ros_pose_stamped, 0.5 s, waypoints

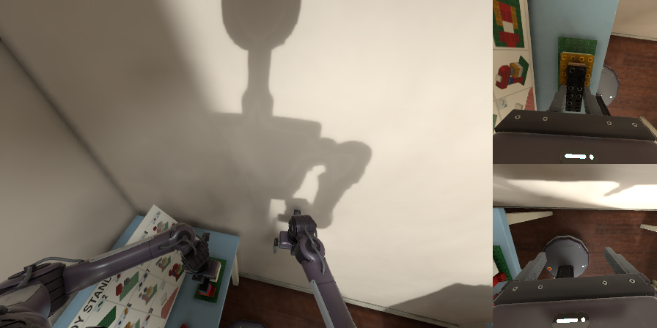R 420 -139 148, 0 0 -100, 0 -100 0, 110. L 315 183 106, 0 0 -100, -8 -100 0, 31. Base. Camera 136 10 872, 73 8 -68, 10 -99 0
right_pose: {position: {x: 0.4205, y: -0.1390, z: 0.1478}, orientation: {x: 1.000, y: 0.000, z: -0.001, w: 0.000}}
right_gripper: {position: 0.1100}
left_pose: {position: {x: 0.3148, y: 0.1833, z: 0.1061}, orientation: {x: 0.999, y: -0.039, z: 0.000, w: 0.002}}
left_gripper: {position: 0.0308}
base: {forward: 0.0000, left: 0.0000, turn_left: 0.000}

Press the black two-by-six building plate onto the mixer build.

right_pose: {position: {x: 0.4210, y: -0.1391, z: 0.1473}, orientation: {x: 1.000, y: 0.000, z: -0.001, w: 0.000}}
left_pose: {position: {x: 0.3150, y: 0.1835, z: 0.0992}, orientation: {x: 0.999, y: -0.039, z: 0.000, w: 0.002}}
left_gripper: {position: 0.0188}
base: {forward: -0.0001, left: 0.0001, turn_left: 0.000}
